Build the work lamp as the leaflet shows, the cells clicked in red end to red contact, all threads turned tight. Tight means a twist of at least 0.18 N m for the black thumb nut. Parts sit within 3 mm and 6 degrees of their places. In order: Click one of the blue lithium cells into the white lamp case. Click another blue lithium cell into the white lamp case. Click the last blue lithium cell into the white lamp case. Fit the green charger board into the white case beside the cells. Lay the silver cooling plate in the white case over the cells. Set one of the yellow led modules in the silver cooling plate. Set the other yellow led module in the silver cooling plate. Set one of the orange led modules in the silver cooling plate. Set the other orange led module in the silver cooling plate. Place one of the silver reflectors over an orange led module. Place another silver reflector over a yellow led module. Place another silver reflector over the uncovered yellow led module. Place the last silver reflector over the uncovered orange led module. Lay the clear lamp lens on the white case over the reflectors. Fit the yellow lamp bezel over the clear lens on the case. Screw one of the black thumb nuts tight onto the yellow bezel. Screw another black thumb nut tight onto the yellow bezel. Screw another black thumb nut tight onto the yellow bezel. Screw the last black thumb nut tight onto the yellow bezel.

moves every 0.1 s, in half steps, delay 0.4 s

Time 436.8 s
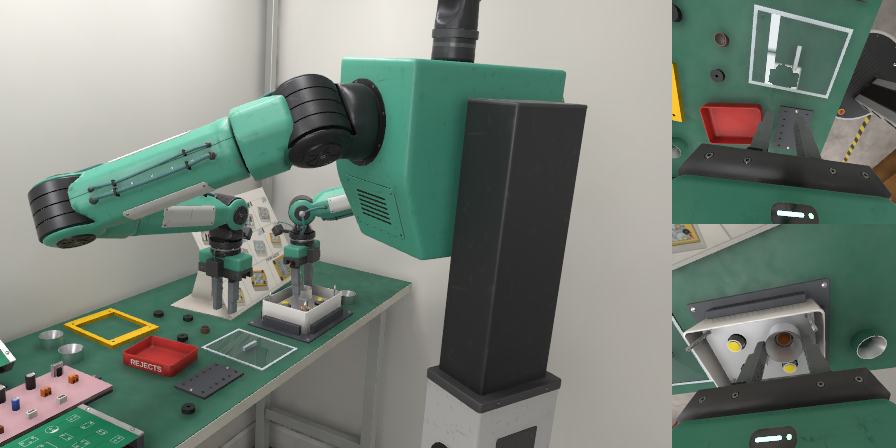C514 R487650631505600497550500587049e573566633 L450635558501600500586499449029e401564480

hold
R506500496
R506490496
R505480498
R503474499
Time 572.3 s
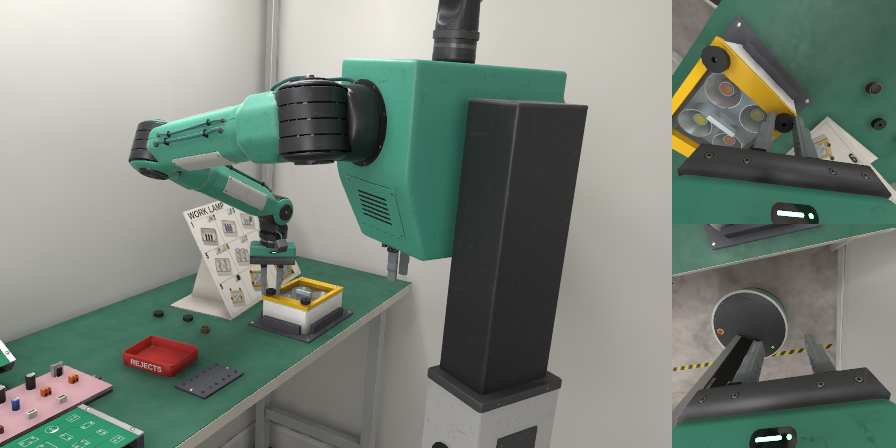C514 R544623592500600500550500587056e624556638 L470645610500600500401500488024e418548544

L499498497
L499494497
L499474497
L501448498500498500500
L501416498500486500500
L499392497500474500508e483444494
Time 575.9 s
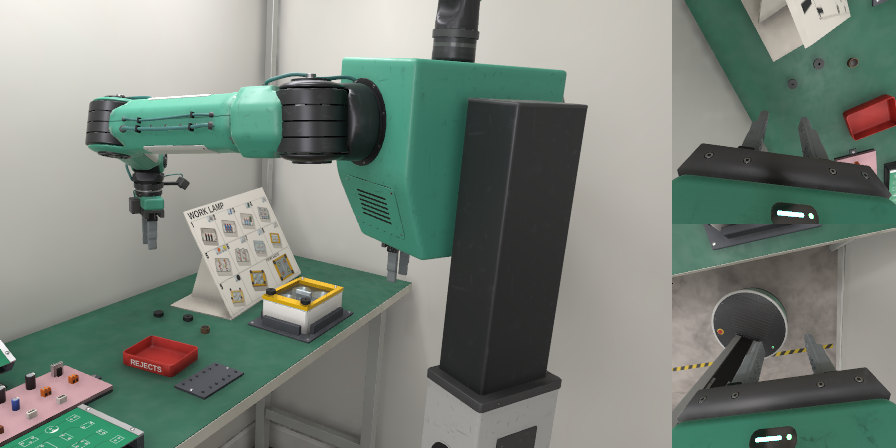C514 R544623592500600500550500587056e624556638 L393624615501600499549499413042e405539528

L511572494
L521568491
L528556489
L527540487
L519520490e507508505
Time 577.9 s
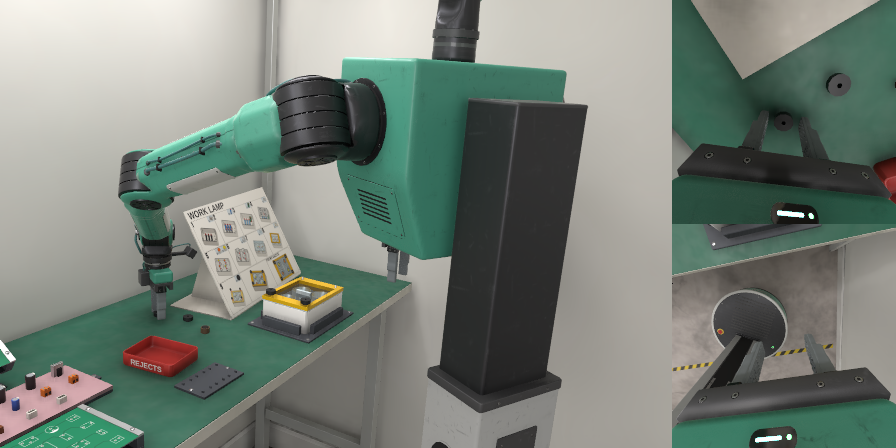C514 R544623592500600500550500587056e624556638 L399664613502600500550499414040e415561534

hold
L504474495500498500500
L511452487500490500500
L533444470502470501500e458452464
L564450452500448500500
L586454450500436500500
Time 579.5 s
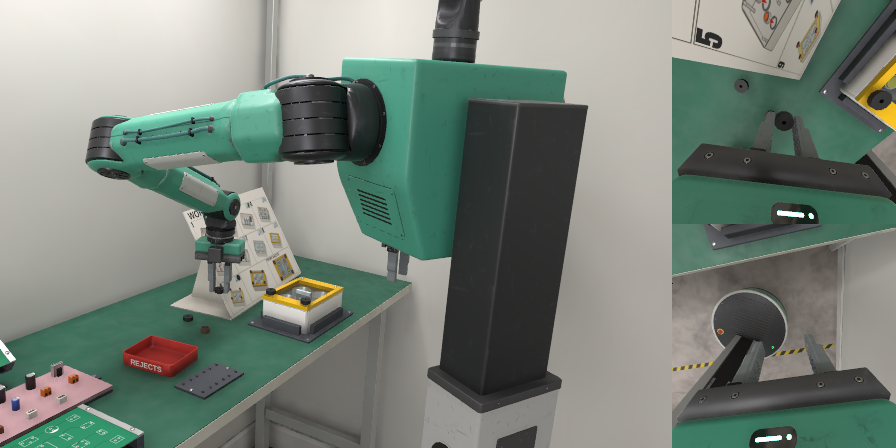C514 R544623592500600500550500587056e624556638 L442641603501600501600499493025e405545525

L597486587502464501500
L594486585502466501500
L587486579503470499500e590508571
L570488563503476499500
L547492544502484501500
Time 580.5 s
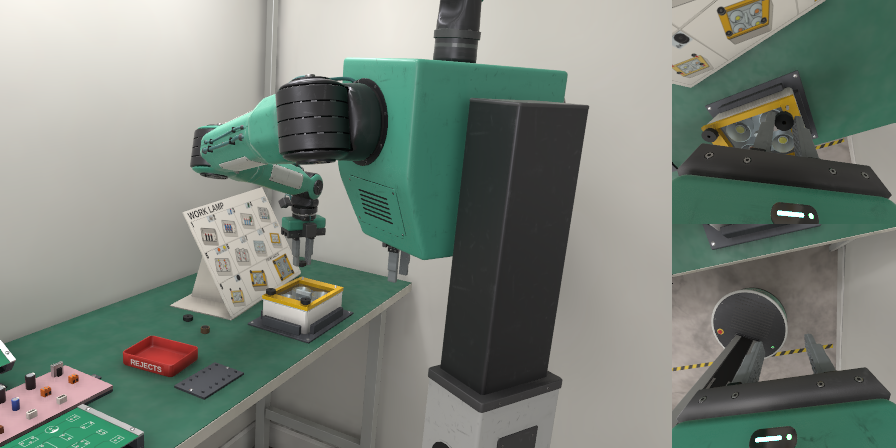C514 R545623592500600500550500587056e624556638 L488635642501600500587499550025e443550565

hold
L501506498498500499500
L501522498
L501532498
L499532497
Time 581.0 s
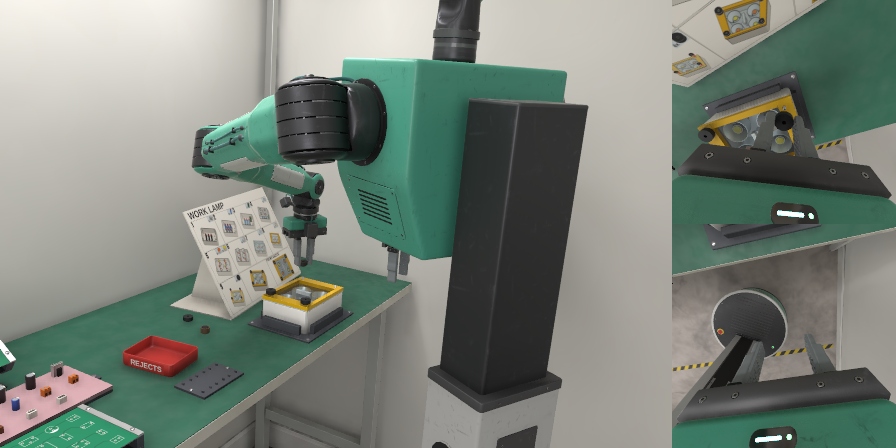C514 R544623592500600500550500587056e624556638 L488635642501600501587499550025e443550565

L499526497
L500522496
L499514497
hold
hold
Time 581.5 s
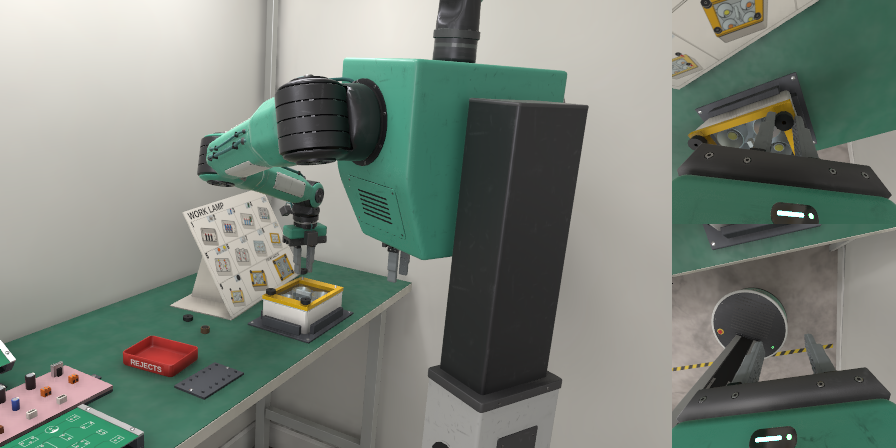C514 R544623592500600500550500587056e624556638 L488642643501600500587499550025e446555565

hold
L501502498500544500500e507496505
L501502498500588500500
L501502498500606500500
L499502497500608500500e505498504
L501502498502610501500
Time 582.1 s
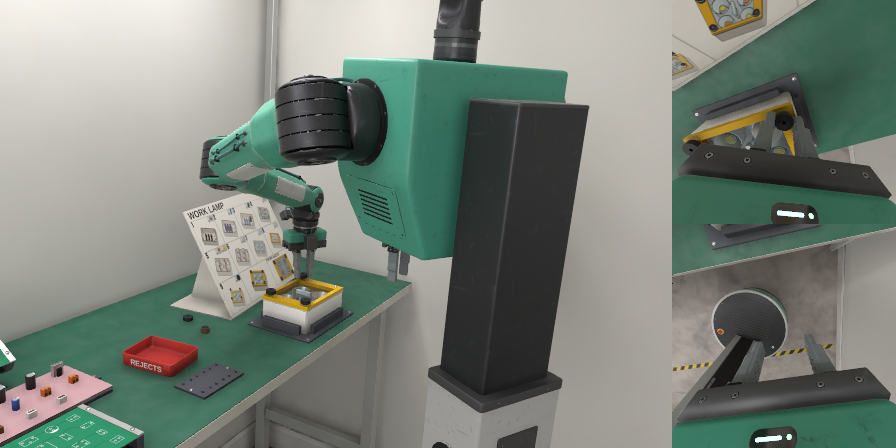C514 R544623592500600500550500587056e624556638 L488644643501600500588499547025e446555565

L501502498502612501500
L501502498500610500500e509498505
L501502498502610501500
L501502498502610501500
L501502498502610501500e505500504
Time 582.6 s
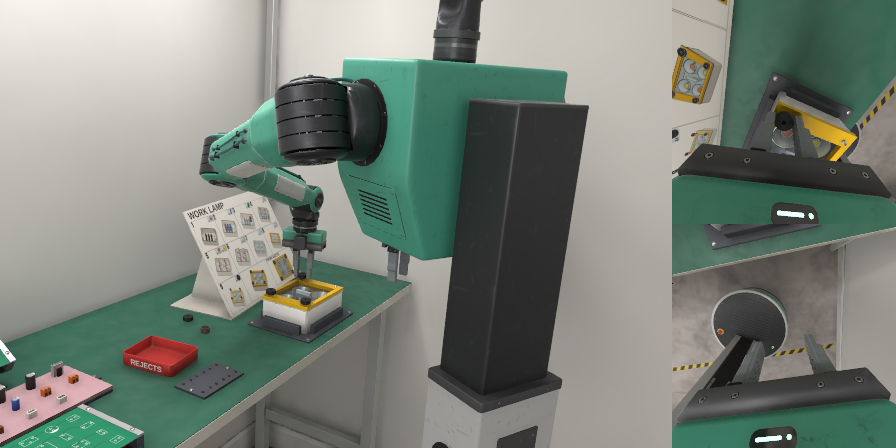C514 R544623592500600500550500587056e624556638 L488644642501600500589499455025e446554566

L501502498502610501500
L501502498502610501500
L501502498502610501500e507502505
L501502498502610501500
L501502498502610501500e505498504
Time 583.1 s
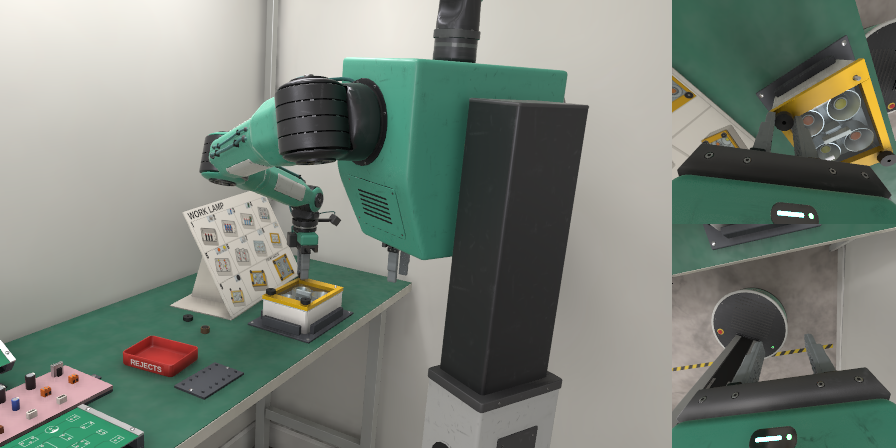C514 R544623592500600500550500587056e624556638 L488644643501600500511500401025e447553566

L501502498502610501500
L501502498500610500500
L501502498501612498500e506502502
L501502498503612499500
L501502496502604501500
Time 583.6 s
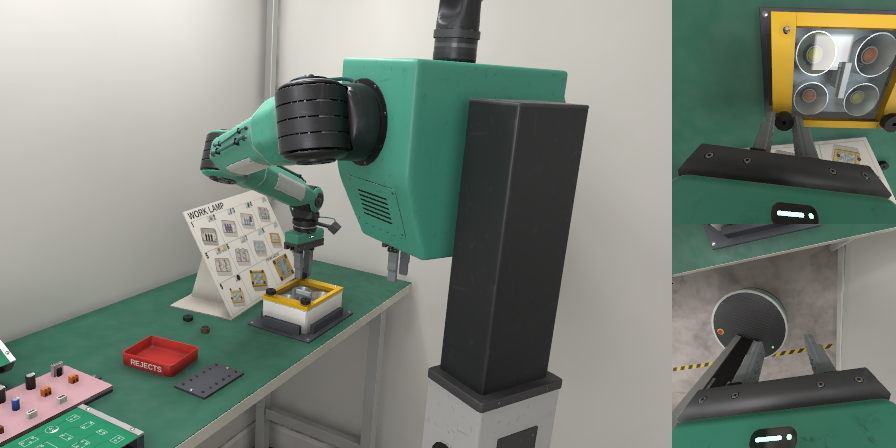C514 R544623592500600500550500587056e624556638 L488644643501600500423500436025e447552567

L501502496500566500500
hold
hold
hold
L499498497
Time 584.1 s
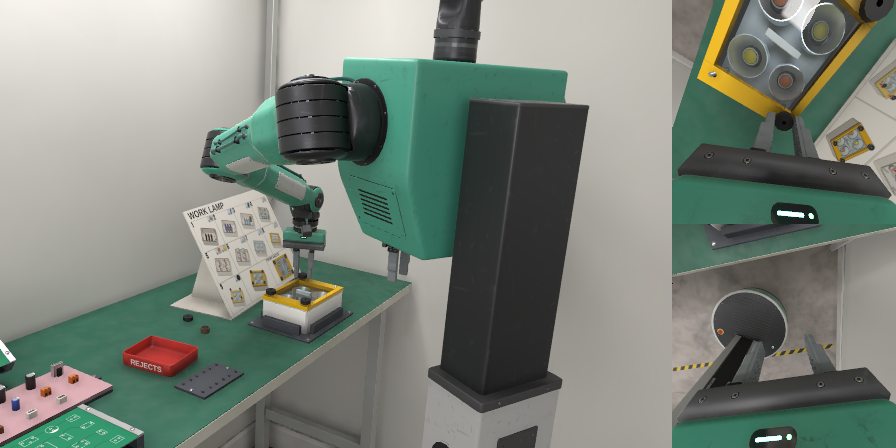C514 R544623592500600500550500587056e624556638 L488644643501600500403501525025e447552567

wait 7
L501500498500456500510
L501502498500410500509
L501502496501390498500e503508499
L500500496500388500500
L499498497500388500500
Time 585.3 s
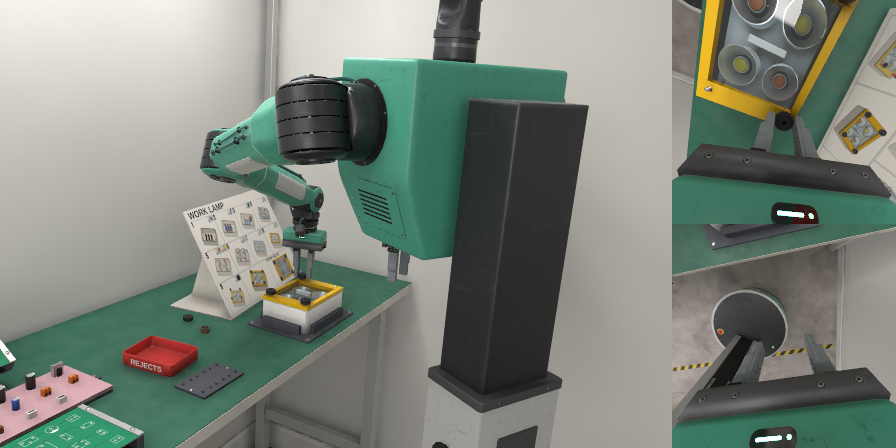C514 R544623592500600500550500587056e624556638 L488644643501600500402501519029e447552567

L500498496500388500500e506506502
L500498496500388500500
L499496497500388500500e506504502
L499498497501390498500
L499498497501390498500e504506501
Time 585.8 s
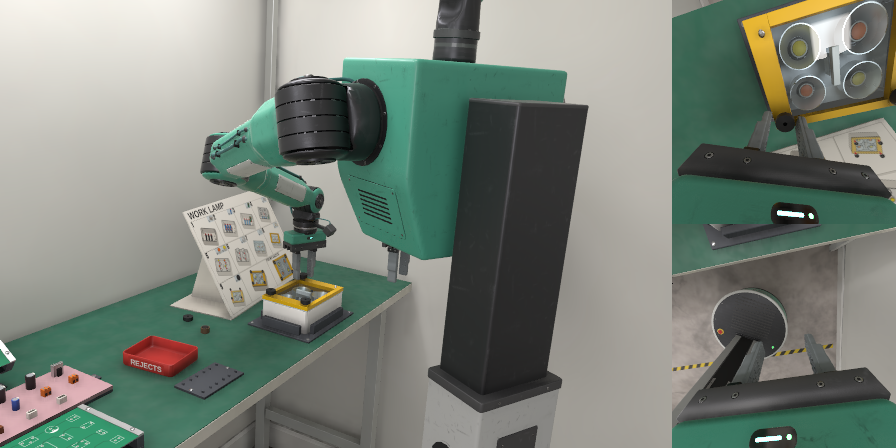C514 R544623592500600500550500587056e624556638 L489644643501600500432501427034e447554566

L500498496498388499500
L501496498500388500500
L501498498500390500500e504506500
L499498497500388500500
L500498496500388500500
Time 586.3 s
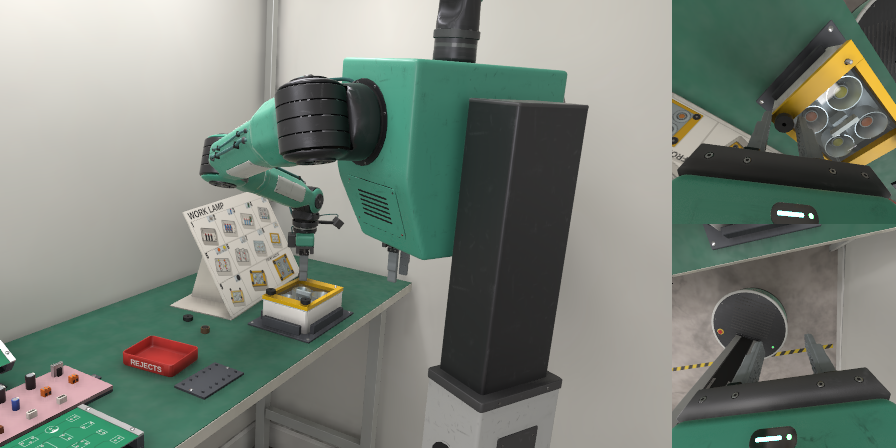C514 R544623592500600500550500587056e624556638 L488644643501600500527499404034e447555566

L500498496500388500500e504506500
L499498497501390498500
L501496498501390498500
L500498496498390499500e506508500
L500498496498388499500
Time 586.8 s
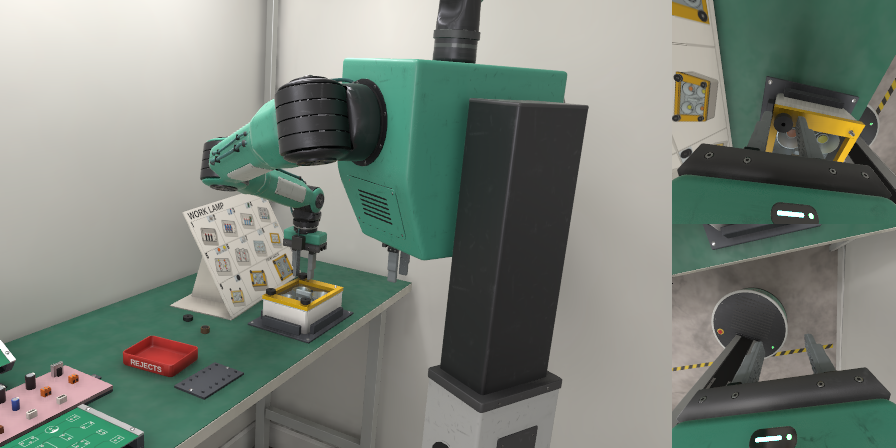C514 R544623592500600500550500587056e624556638 L489644643501600500593499463034e447556565

L499498497500388500500
L499498497500388500500e503508497
L499496497500388500500
L501498498500390500500
L501500496500390500500e505510498
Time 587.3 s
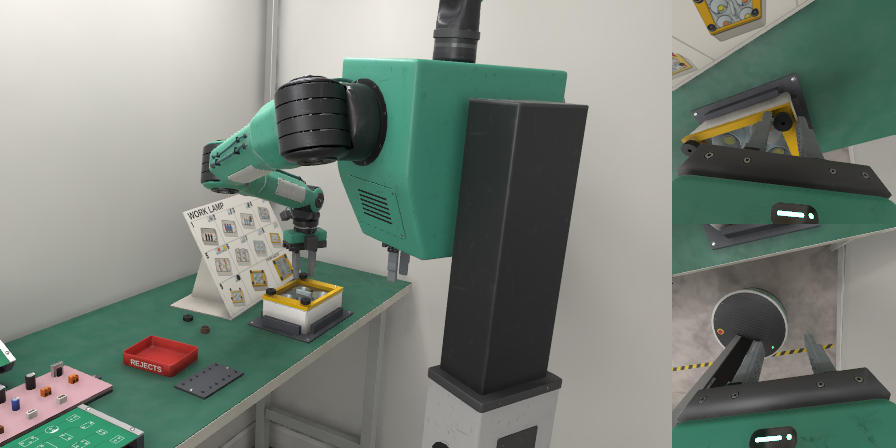C514 R544623592500600500550500587056e624556638 L489644643501600499575500567034e447558564

L499498497500388500500
L499496497500388500500
L500498496500396500500e503508497
L499498497502434501500
L499498497502476501500
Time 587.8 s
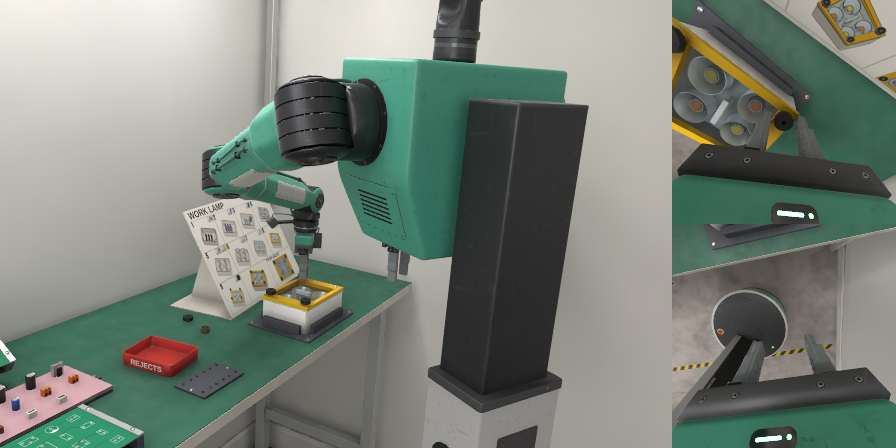C514 R544623592500600500550500587056e624556638 L489644643501600500482501598034e447560564

L501498496500496500500
hold
L499498497500508500466
L499498497500546500500
L499498497500586500500
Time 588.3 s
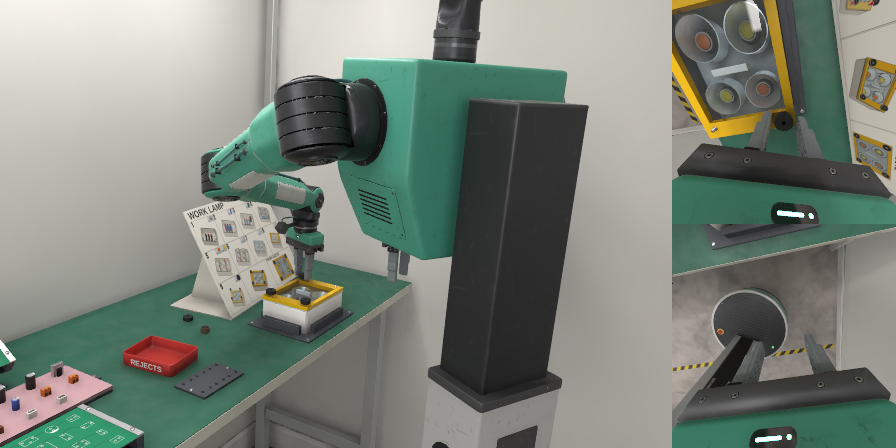C514 R544623592500600500550500587056e624556638 L489644643501600500437501578034e447561563

L499498497500608500500e504490506
L499498497502610501500
L499498497502612501500
L498498499500610500500e504490506
L498498499500612500500
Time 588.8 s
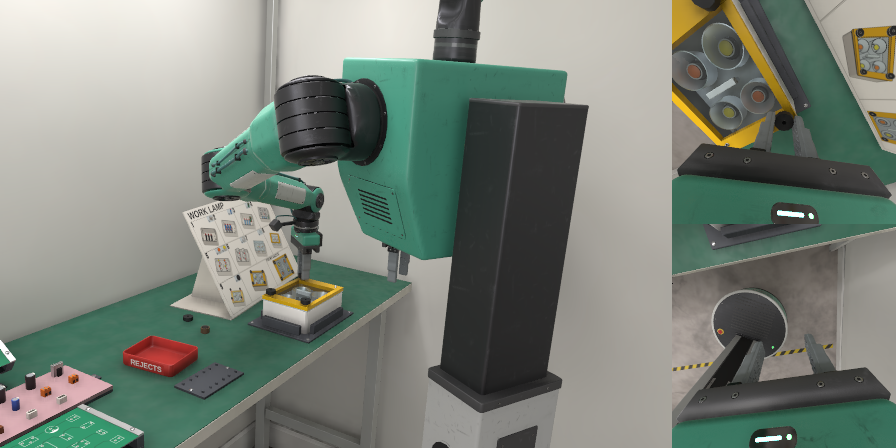C514 R544623592500600500550500587056e624556638 L489644643501600500484501599025e447560564

L500498500503612499500
L500498500503612499500e504492506
L500498500502610501500
L500498500502610501500
L500498500503612499500e502496505
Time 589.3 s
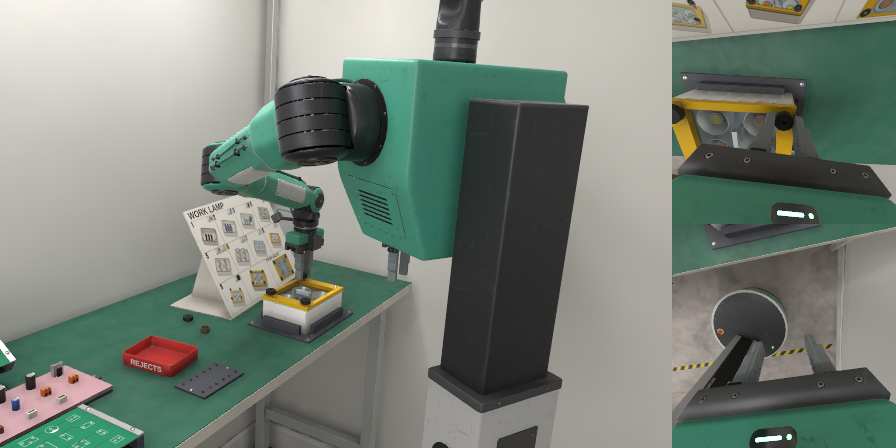C514 R544623592500600500550500587056e624556638 L488644643501600500575499566025e447558564

L502498501503612499500
L502498501502612501500
L502498501502612501500e505496504
L502498501501612498500
L504498500501610498500e505492504
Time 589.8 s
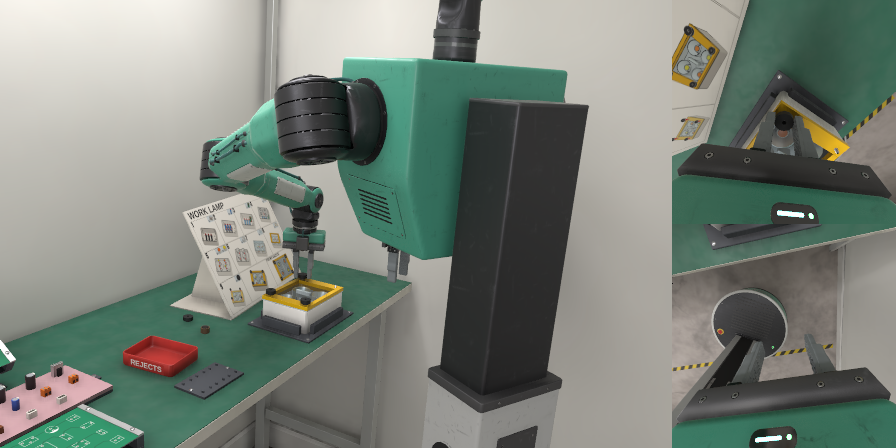C514 R544623592500600500550500587056e624556638 L488644642501600500596499471025e447556565

L504498500503612499500
L504498500503612499500
L504498500503612499500
L505498498503612499500e503494503
L505498498503610499500
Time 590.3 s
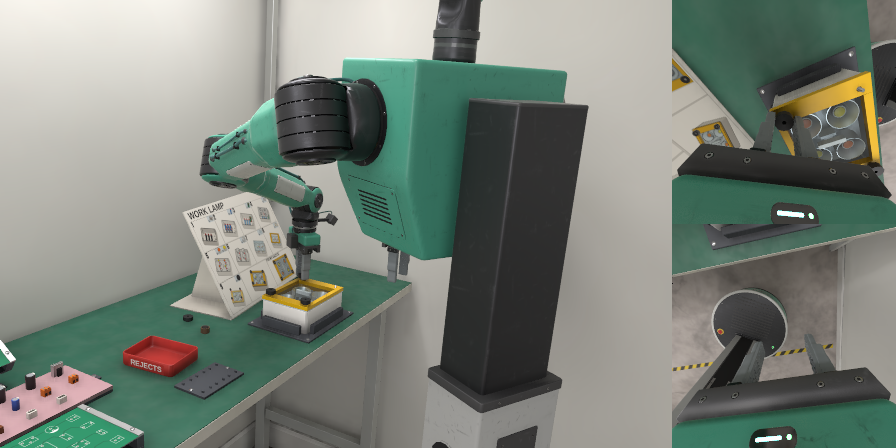C514 R544623592500600500550500587056e624556638 L488644643501600499526499403025e447554566

L503498497503612499500
L503498497503612499500
L503498497503612499500e503496503
L503498497503612499500
L503498497501612498500
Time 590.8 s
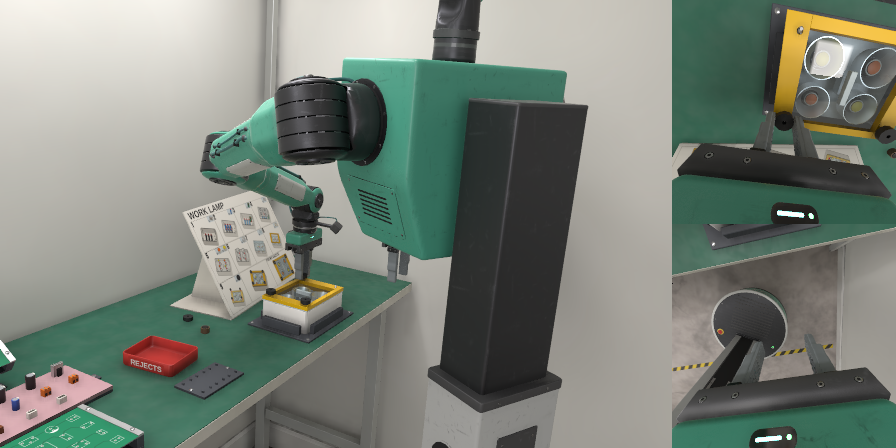C514 R544623592500600500550500587056e624556638 L488644643501600499432500427025e447553566

L501498496500604500500
L501498496501566498500e504500501
hold
L501498496500504500500
hold
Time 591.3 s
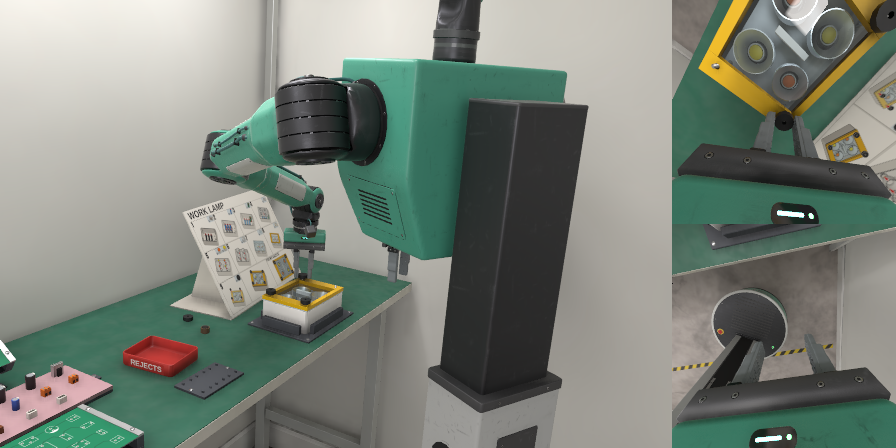C514 R544623592500600500550500587056e624556638 L488644643501600500402501518025e447553567

L501498496501492498510
L500498496501454498509
L500498496500414500500
L499498497500394500500e506504502
L499498497500390500500
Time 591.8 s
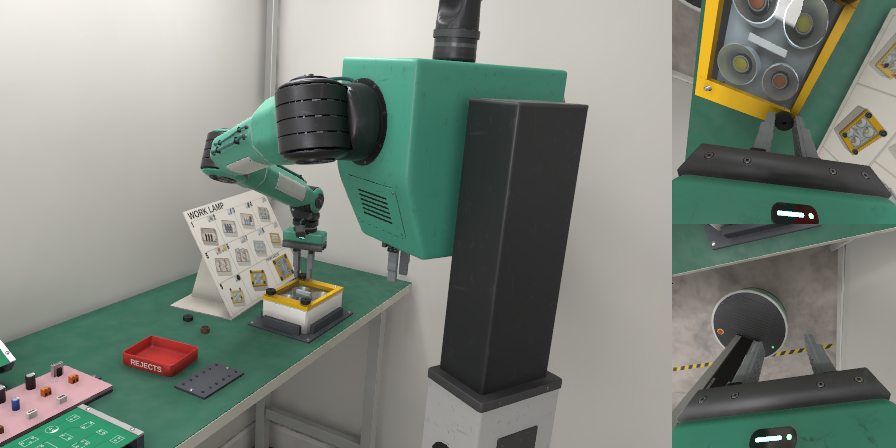C514 R544623592500600500550500587056e624556638 L488644643501600500404501527031e447552567

L499498497500388500500
L499498497498388499500e506506500
L499498497501390498500
L499496497500390500500
L500498496500388500500e504506500
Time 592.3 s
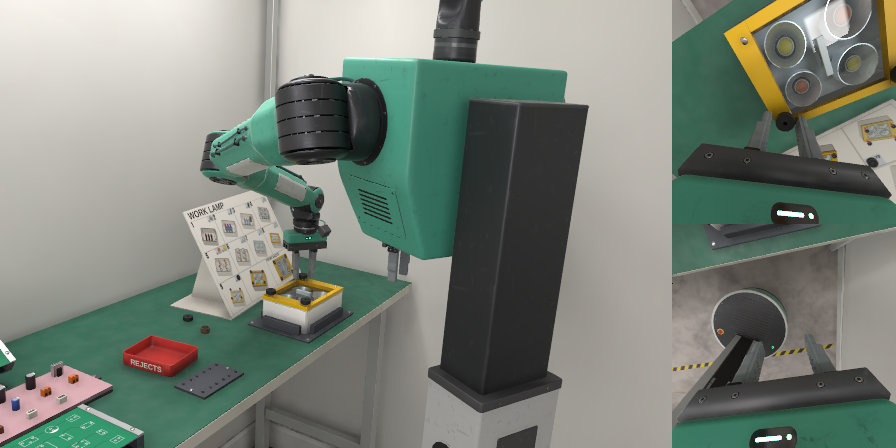C514 R544623592500600500550500587056e624556638 L489644643501600500419501441034e447553566

L499498497500388500500
L499498497500390500500e506504502
L500498496500390500500
L499496497500388500500
L499498497501388498500e503508499
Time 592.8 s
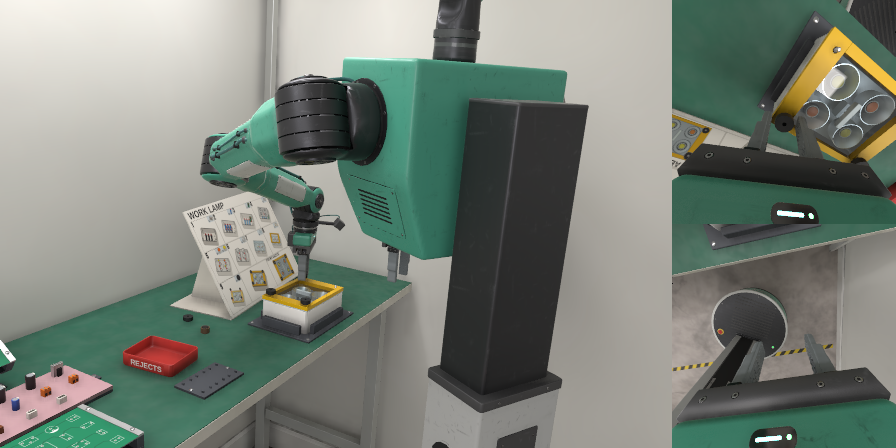C514 R544623592500600500550500587056e624556638 L488644643501600500508500400034e447554566

L499498497501388498500
L500498496500388500500e506506502
L501498496498388499500
L501498498501390498500
L499498497501388498500e503508499
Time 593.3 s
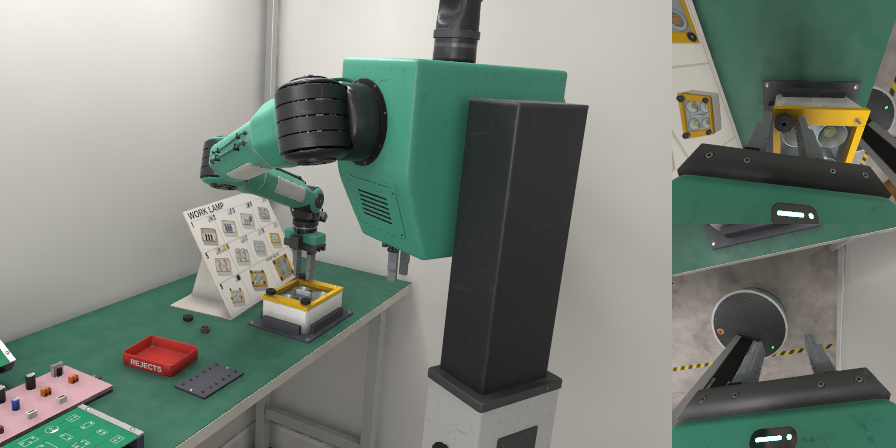C514 R544623592500600500550500587056e624556638 L488644643501600500589499454034e446556565

L500498496500388500500
L501496498500388500500
L501498496500388500500e506508500
L499498497500390500500
L499498497501390498500
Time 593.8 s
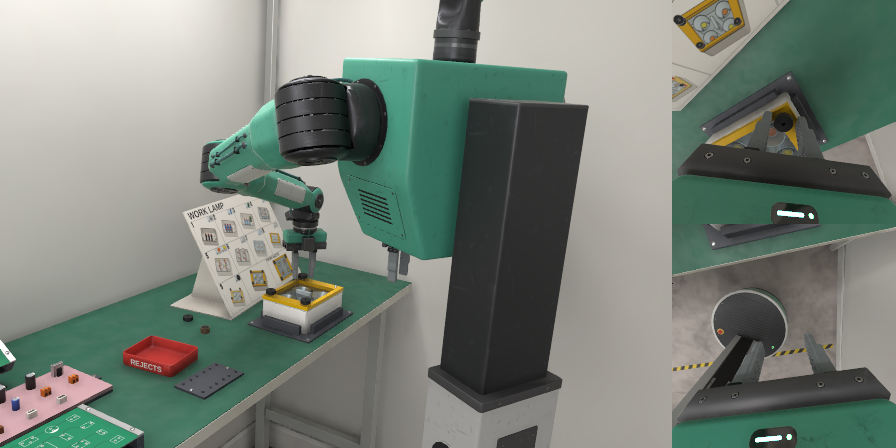C514 R544623592500600500550500587056e624556638 L488644643501600500586499551034e447557565

L500500496501390498500e501510496
L499498497500388500500
L499496497500388500500
L500498496500396500500e505510498
L499498497500434500500
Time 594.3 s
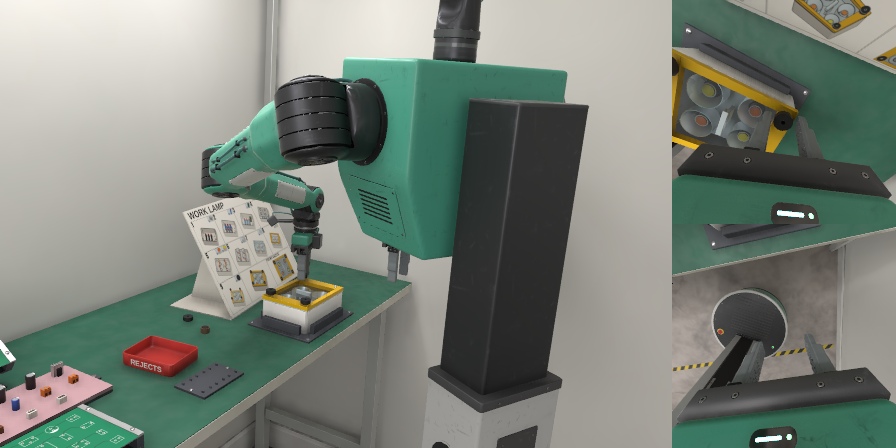C514 R544623592500600500550500587056e624556638 L489644643501600500502500600034e447560564

L501498498500476500500
hold
hold
hold
hold
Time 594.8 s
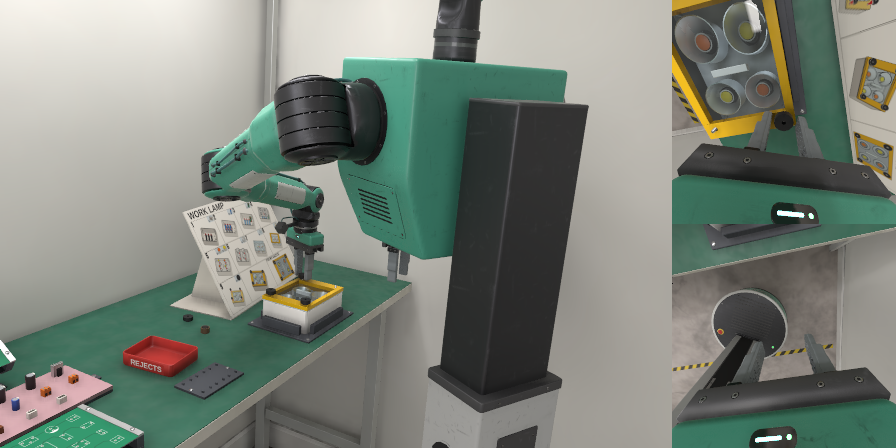C514 R544623592500600500550500587056e624556638 L489644643501600500437501577034e447561563

L498498495
hold
L497498497
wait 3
L500498496500544500466
L500498496500590500500e502492505
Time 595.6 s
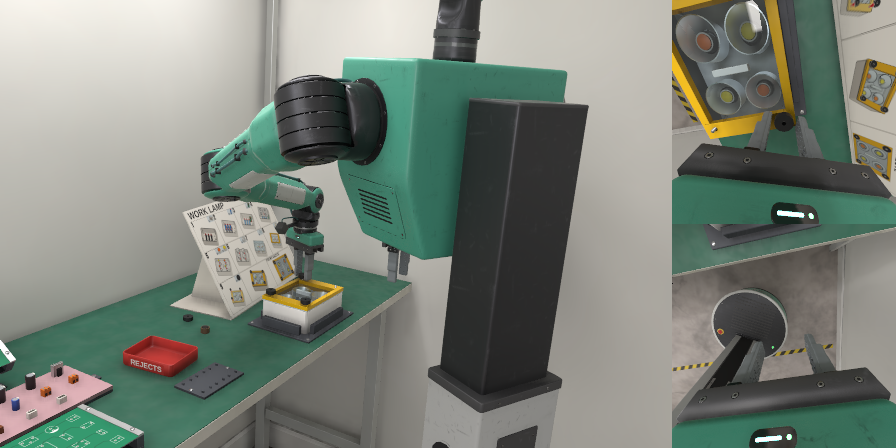C514 R544623592500600500550500587056e624556638 L488644643501600500437501578034e447561563

L499498497500610500500
L501498498500612500500
L501498498500610500500e505490504
L499498497500612500500
L499498497500610500500
